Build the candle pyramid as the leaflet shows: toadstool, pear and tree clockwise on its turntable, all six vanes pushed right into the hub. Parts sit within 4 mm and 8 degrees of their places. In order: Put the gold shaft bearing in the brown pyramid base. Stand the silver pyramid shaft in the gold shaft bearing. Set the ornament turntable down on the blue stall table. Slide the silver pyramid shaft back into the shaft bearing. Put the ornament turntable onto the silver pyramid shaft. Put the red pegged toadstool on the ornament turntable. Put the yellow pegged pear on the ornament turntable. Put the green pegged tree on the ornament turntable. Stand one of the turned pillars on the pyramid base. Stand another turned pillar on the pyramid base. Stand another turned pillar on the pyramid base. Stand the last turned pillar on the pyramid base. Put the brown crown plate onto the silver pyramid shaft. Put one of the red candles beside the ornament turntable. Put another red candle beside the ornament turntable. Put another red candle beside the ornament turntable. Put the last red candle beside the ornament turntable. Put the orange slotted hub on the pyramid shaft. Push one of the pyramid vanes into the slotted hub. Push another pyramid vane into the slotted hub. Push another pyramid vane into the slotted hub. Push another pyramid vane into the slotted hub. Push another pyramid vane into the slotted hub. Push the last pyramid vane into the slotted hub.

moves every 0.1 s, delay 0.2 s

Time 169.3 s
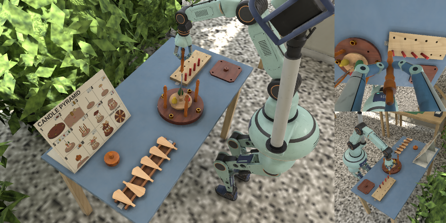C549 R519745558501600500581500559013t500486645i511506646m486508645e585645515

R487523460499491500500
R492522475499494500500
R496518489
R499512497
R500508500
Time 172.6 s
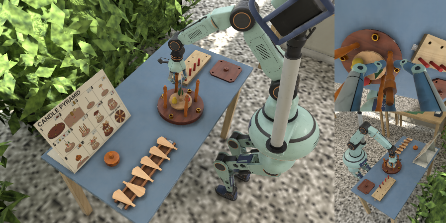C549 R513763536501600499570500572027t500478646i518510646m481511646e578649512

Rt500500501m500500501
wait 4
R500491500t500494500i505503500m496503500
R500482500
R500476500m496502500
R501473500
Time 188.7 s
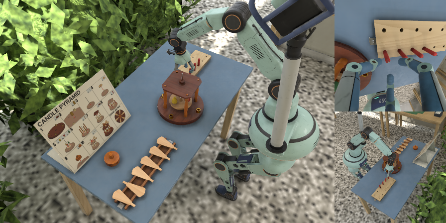C549 R527769565524596513585473545043t500471646i525515646m475515646e573658522

hold
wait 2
R500506500t500505500i496498500m504498500
R500512500
R500514500t500505500m504498500
R500513500t500504500i496498500m504497500
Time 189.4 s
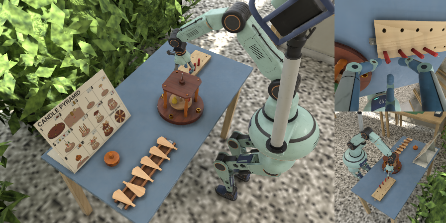C549 R527771565524596513585473545039t500473646i524514646m476514647e572659522

R500511499t500502499i498499499m502499499
R500508500t500508497i490494496m511494496
R500504500t500503499i496498499m504498499
Rt500508497i490494495m511493495
Rt500496502i504502502m497502502
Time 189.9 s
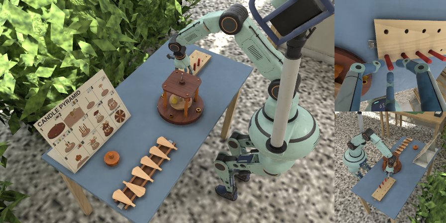C549 R527777565524596513585472545022t500481645i516510644m484509645e571661523

Rt500496502i504502503m495503503
hold
hold
hold
Rt500503500i497498500m504498500
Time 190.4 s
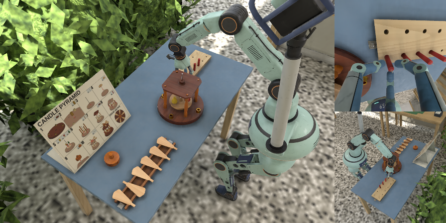C549 R527777564524596513585473545026t500479646i518510647m482511647e571661523

Rt500505500i495497500m505497500
hold
Rt500504501i495497500m505497500
Rt500504501i495497500m505497500
Rt500505500i495497500m505497500
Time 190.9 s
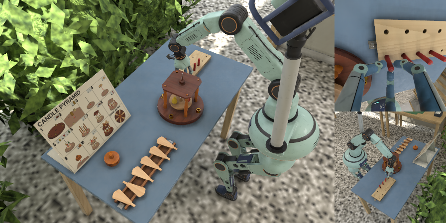C549 R527777564524596513585473545017t500483646i514508647m486508647e571661523

Rt500506499i497498499
Rt500505497i494496496m507496496
Rt500509495i487493492m513492492
Rt500513492i482490488m518489487
Ri483491489m517490488
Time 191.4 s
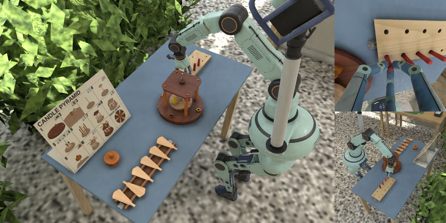C549 R527777564524596513585473545010t500487647i511506647m489507648e571661523

R500495500m517490489
R500489500t500512494
R500485500
R500485500
R500490500
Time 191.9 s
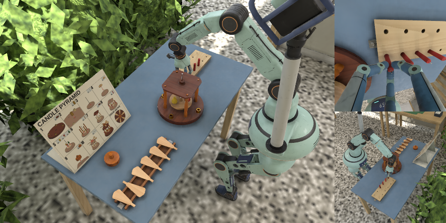C549 R527775564524596513585473545009t500487646i511506646m490506647e571660523

hold
hold
R500500500
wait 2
R497491498500499500500
R492481495
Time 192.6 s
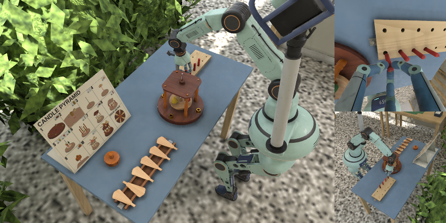C549 R527770564524596513585473545009t500487646i511505646m490506647e573658522

R485469490500498500500
R478462485500496500500i483493490
R470461479500494500500
R464464473499493500500
R460470468499493500500
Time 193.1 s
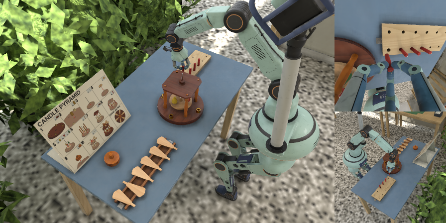C549 R520756559523596514583473549009t500487646i510506646m490506647e574654516

R459477464500492500500
R459484461500491499500
R459489457499491500500
R462495453499490500500
R467500450500489500500
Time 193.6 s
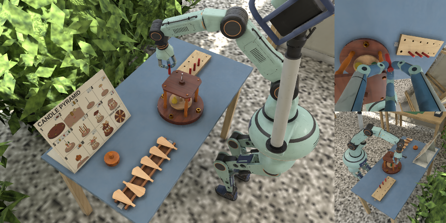C549 R498742539521596517574473561009t500487646i510506646m490506647e565659507

R475506447500489500500
R482512444499489501500
R496517446499489501500
R511522448499489500500
R525525455499490500500
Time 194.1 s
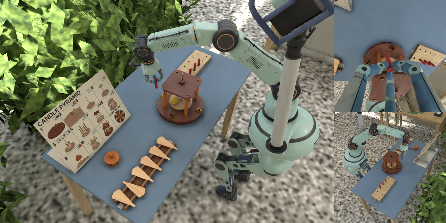C549 R485745510517596521560473575009t500487646i510506646m490506647e559663494

R535528463500491500500
R537528475500494500500
R534528486499496500500
R524524494
R512517499499499500500
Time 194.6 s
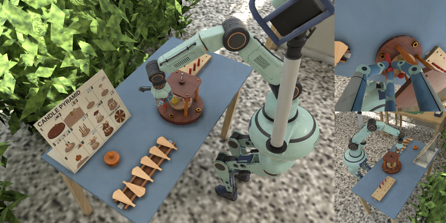C549 R501760491514596524547473584009t500487646i510506646m490506647e567654488

R504511500
R501507501
hold
hold
R500500500
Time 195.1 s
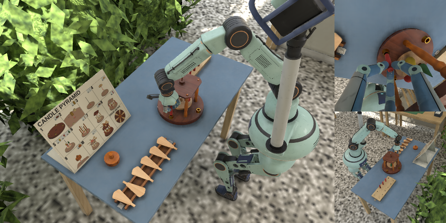C549 R506767491513596523546474585009t500487646i510506646m490506647e566654488

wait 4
R500502500
R500504500
R500505500
R500505500
R501506501
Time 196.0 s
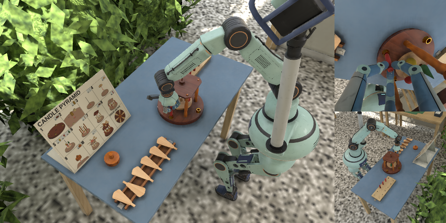C549 R506768491513596523546474585009t500487646i510506646m490506647e566655488

R502506502
R501506502
R500506501
R500504500
R500502500
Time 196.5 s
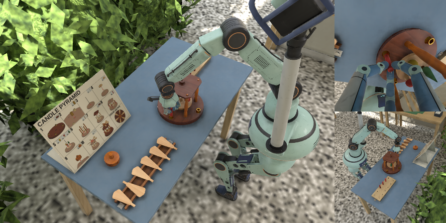C549 R506772491513596523546474585009t500487646i510506646m490506647e565656488

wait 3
Rt500506497i491496496m509495495
Rt500499500i499500500m501500500
Rt500498500i502501500m498501500
Rt500496500i503502500m497502500
Rt500492500i507504499m493504499
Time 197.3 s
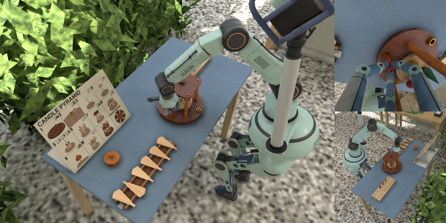C549 R506772491513596523546474585011t500486646i511506647m489507647e564656488

Rt500492500i507504500m492504499
Rt500496500i505503500m495503500
Rm498501500
hold
hold
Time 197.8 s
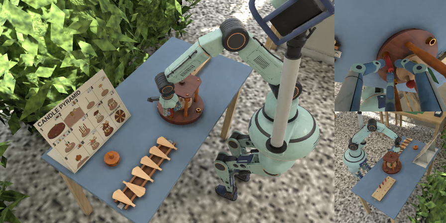C549 R506772491513596523546474585028t500478646i519511646m481511646e564656488

R501490499
R501479498
R502465495
R502454492
R502445494500501500500
R502443500
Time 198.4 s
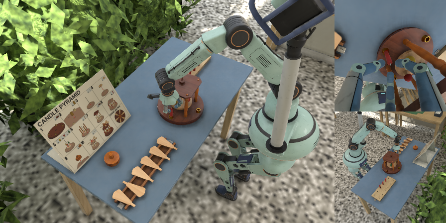C549 R507761490513597523546474585028t500478646i519511646m481511646e571650488

R502445513500501499500
R503449526501502499500
R507461540
R510471550
R515483556500501499500
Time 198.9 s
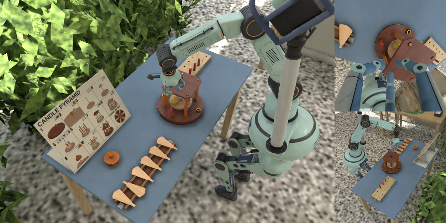C549 R508732496513596523548474584028t500478646i519511646m481511646e582641492

R518492557501502499500
R521500556
R523505556501501500500
R525511554
R526516552
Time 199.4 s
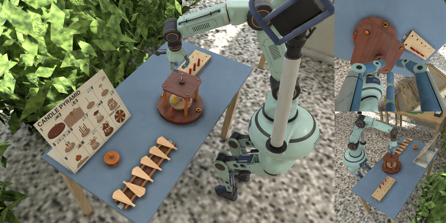C549 R517726526514596522550473583028t500478646i519511646m481511646e590638500

R526521550
R525525548501501500500
R523532546
R521537543
R516543538
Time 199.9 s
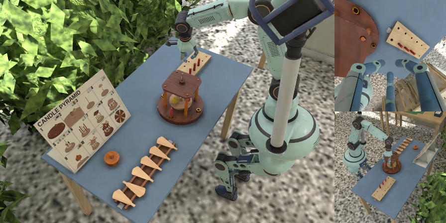C549 R530737555514596522551473582028t500478646i519511646m481511646e591639509

R510547534
R504548527501500500500
R499544520
R497533512
R498521507
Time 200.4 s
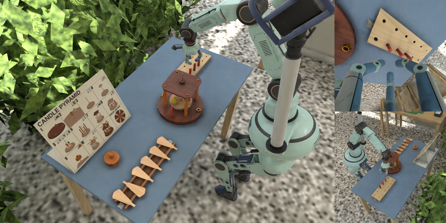C549 R536760573515596522551473582028t500478646i519511646m481511646e583649521

R499513502
R499508500
hold
hold
hold
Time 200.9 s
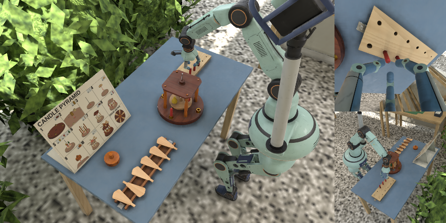C549 R535769576515596523551473581028t500478646i519511646m481511646e580653523

hold
hold
R501506500
R501512500
R500514500
R500513500
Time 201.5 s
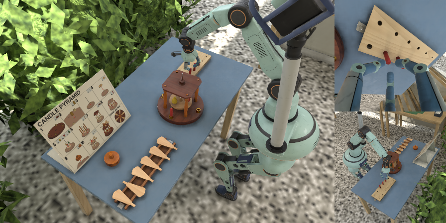C549 R535772576515596523551473582028t500478646i519511646m481511646e579654524

R500510499
R500507500
hold
R500501500
hold
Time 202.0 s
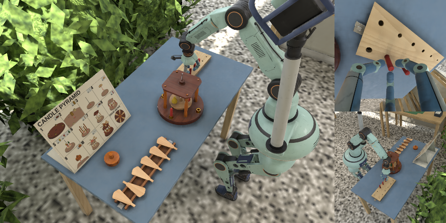C549 R535777576515596523551473581028t500478646i519511646m481511646e577656525

hold
Rt500505500i496498500m504498500
hold
Ri496498500m504498500
Rt500505500i496498500m504497500
Ri496498500m504497500
Rt500505500i496497500m504497500
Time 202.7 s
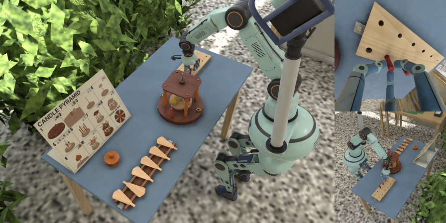C549 R535777576515596523551473582019t500483646i515509646m485509646e577656525

Rt500505500i496497500m504498500
Rt500501499i499499499m501499499
Rt500505497i493496496m507496496
Rt500509494i487492491m513492491
Rt500512493i484491490m516491490
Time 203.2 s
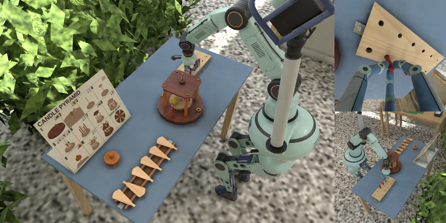C549 R535777576515596523551473582012t500487647i512507647m488507647e577656525

hold
R500497500
R500491500t500511495
R500486500
R500484500
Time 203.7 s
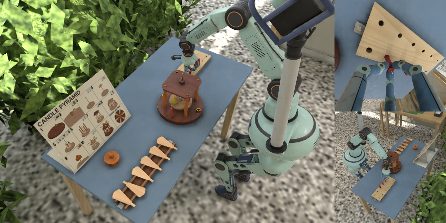C549 R535776576515596523551473582009t500489645i511507646m489506646e578655524

R500488501
hold
hold
hold
hold
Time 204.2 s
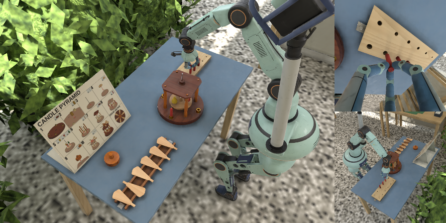C549 R535770576514596523551473581009t500489646i511507646m489506646e579653523

hold
R504492497500498500500
R510483492500495500500
R522479482500490500500
R532479471500485500500
R536480462500479500500
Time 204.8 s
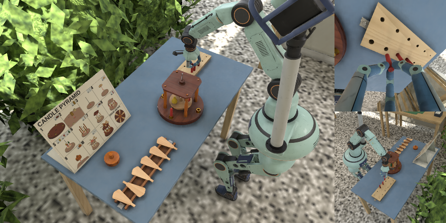C549 R540765572512596524544473585009t500489646i511507646m489506646e585647519

R537481455499475499500
R533484451499471499500i485491491m515493491
R528487446499468499500
R520490443499465499500
R512493441499463499500
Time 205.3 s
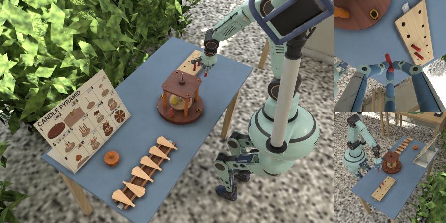C549 R557756551501596528505472596009t500489646i511507646m489506646e604633505

R500498440499462499500
R489502441499462499500
R478508444498462499500
R471513449498465499500
R468520458498471500500
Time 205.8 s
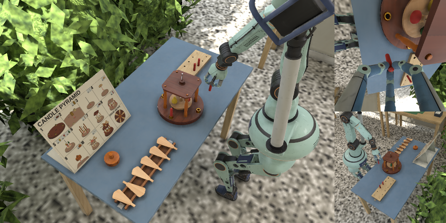C549 R557754517483596521437472572009t500489646i511507646m489506645e622627494

R470524469499479500500
R478522481499487500500
R487518490499494500500
R495513496499498501500
R499508499
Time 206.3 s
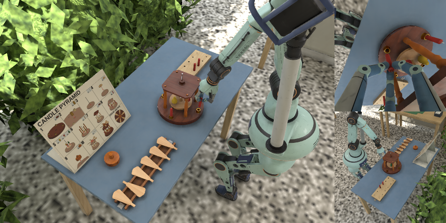C549 R545765502478596514416474547009t500489646i511507646m489506645e605631495

hold
R500501500
hold
hold
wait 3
R500502500
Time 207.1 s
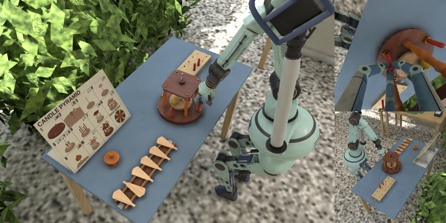C549 R544767501477596513416473547009t500489646i511507646m489506645e603632496

R501504500499500500500
R501505500
R500505500
R498505501
R497506502
R498507501
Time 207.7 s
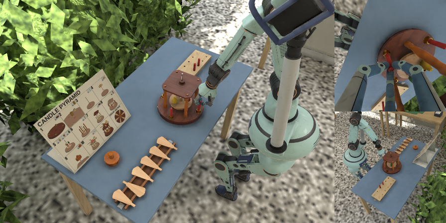C549 R545769501477596512416474547009t500489646i511507646m489506645e600633496

R499506501
R500503500
R500502500
Rt500511494m515494492
hold
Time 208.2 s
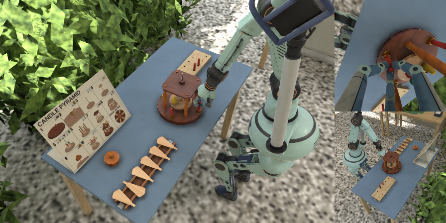C549 R544772502477596512416474547009t500489646i511507646m489506645e597634496

hold
Rt500505498i492495496m508496497
Rt500499500i500499500m500499500
Rt500498500i502501500m498501500
Rt500496500i503502500m497502500
Rt500492500i506503499m494504499
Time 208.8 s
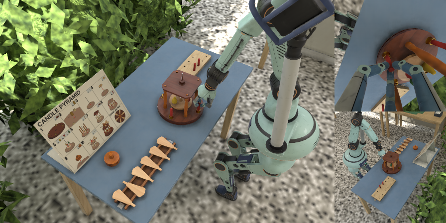C549 R544772502477596512416474547011t500488646i512508646m488507646e598634496

Rt500492501i506503500m494504500
Ri504502501m496502501
Ri502501501m498501501
hold
hold
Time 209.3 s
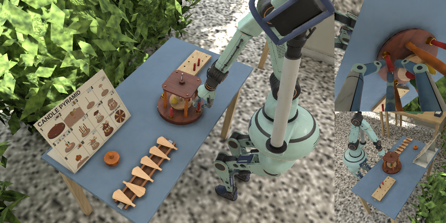C549 R544772502477596512416474547027t500479647i519511647m482511647e597634496

R502490501
R507481503500503499500
R522480510500512497500
R535485519499522494500
R539491531498532492500
R537496541497539490500
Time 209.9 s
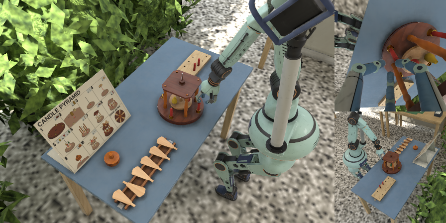C549 R550765505481597515421476557027t500479647i519511647m482511647e606631496

R528498547496542490500
R519498552495542491500
R509496557493542492500
R500494562492542493500
R491493563492540494500
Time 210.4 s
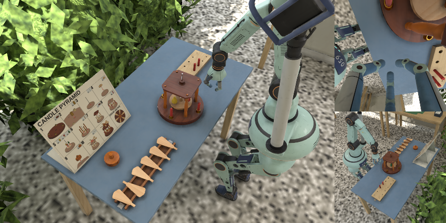C549 R566763532509599507485494599027t500479647i519511647m482511647e606631502

R485493563493537496500
R480494561494533497500
R477496558494530499500
R473500556494526500500
R471504554495523501500
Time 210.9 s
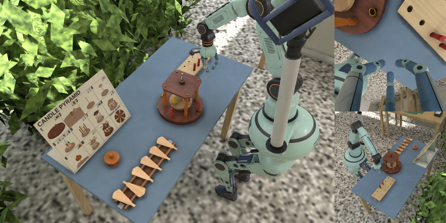C549 R558759561515598485545507589027t500479647i519511647m482511647e595641519

R473513548496518501500
R478520539498513501500
R486521525499508501500
R492517513500504501500
R496512505
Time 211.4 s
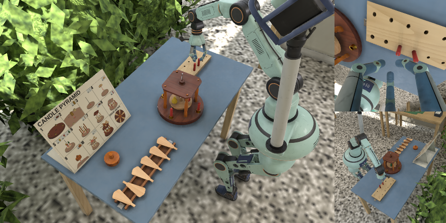C549 R543766587507596472573514567027t500479647i519511647m482511647e585664543

R499508502
R500504500
hold
hold
hold
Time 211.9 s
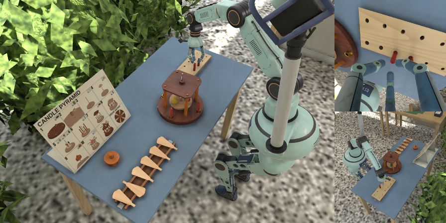C549 R542769588506596473574514566027t500479647i519511647m482511647e584667544

hold
R500506500
R500512500
R500514500
R501513499
R500511499
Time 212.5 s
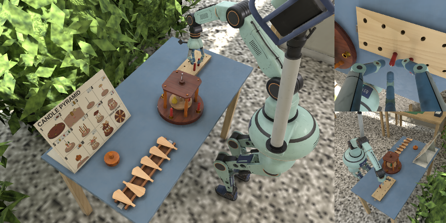C549 R542773588506596473574514566027t500479647i519511647m482511647e583667545

R500508500501500500500
hold
hold
hold
Rt500505500i496497500m504497500
hold
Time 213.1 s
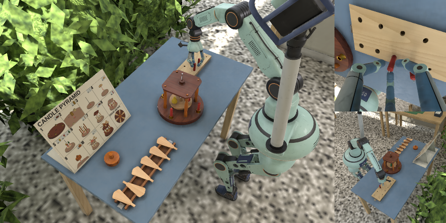C549 R542777588506596474574514566027t500479647i519511647m482511647e582669546

Rt500505500i496497500m504497500
Rt500505500i495497500m505497500
Rt500505500i495498500m505498500
Rt500505500i495497500m505498500
Rt500501499i498499499m502499499
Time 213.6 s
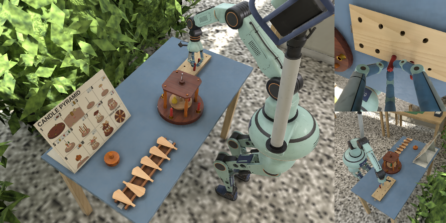C549 R542777588506596474574514566013t500486647i513507647m487507647e582669546

Rt500505497i492495495m507495495
Rt500510494i487492491m513492491
Rt500513493i483490489m517491489
R500497500m516491491
R500490500i485491491
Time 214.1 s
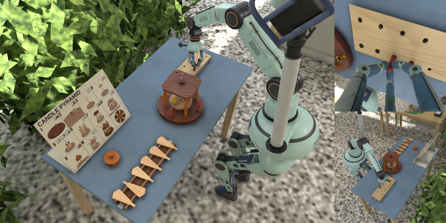C549 R542777588506596474574514566009t500488646i511506646m489506646e582669546

R500486500
R500485500
R500489500
R500495500
hold
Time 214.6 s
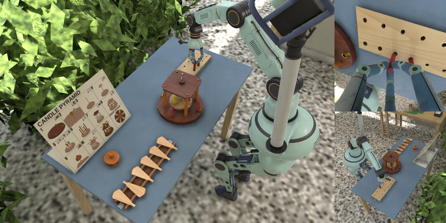C549 R542771588506596474574514566009t500488646i511506646m489506646e583666544

hold
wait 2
R493496497500497500500
R484493492500493500500
R472494484501487500500
R462498476501482500500
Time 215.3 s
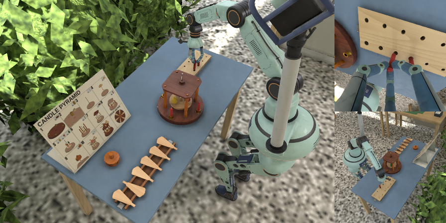C549 R540769587506596474571514569009t500488646i511506646m489506646e582667543

R456499468501480500500
R456499463501480500500
R457498459500480500500
R460497457500481501500
R462497454500482501500
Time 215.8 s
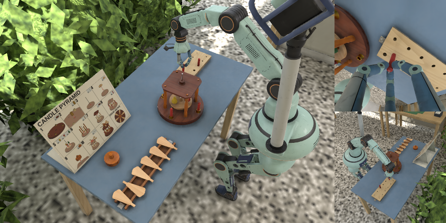C549 R519768571515597479544512589009t500488646i511506646m489506646e570670533

R465496452500483501500
R467495451500484501500
R471495451501486500500
R476497454500488500500
R482498459500490501500
